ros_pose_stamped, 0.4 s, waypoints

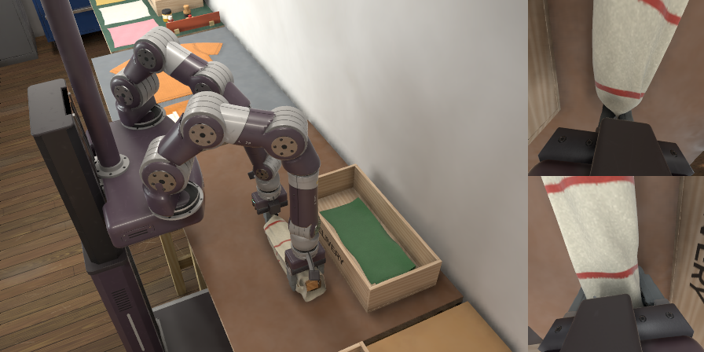R 333 -323 819, 1 0 -100, 100 0 1, 67. L 331 -87 818, 0 0 -100, -100 1 0, 8. Base. Camera -16 -1063 1923, 24 71 -66, 93 -37 -6
right_pose: {position: {x: 0.3328, y: -0.3227, z: 0.8192}, orientation: {x: 0.708, y: 0.706, z: 0.005, w: 0.003}}
right_gripper: {position: 0.0666}
left_pose: {position: {x: 0.3308, y: -0.0865, z: 0.8184}, orientation: {x: -0.704, y: 0.711, z: 0.000, w: 0.001}}
left_gripper: {position: 0.0085}
base: {forward: 0.0000, left: 0.0000, turn_left: 0.000}

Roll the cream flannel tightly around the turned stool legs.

right_pose: {position: {x: 0.3331, y: -0.3227, z: 0.8255}, orientation: {x: 0.710, y: 0.705, z: 0.004, w: 0.001}}
right_gripper: {position: 0.0645}
left_pose: {position: {x: 0.3308, y: -0.0876, z: 0.8278}, orientation: {x: -0.704, y: 0.710, z: 0.001, w: 0.001}}
left_gripper: {position: 0.0064}
base: {forward: 0.0001, left: 0.0000, turn_left: 0.000}
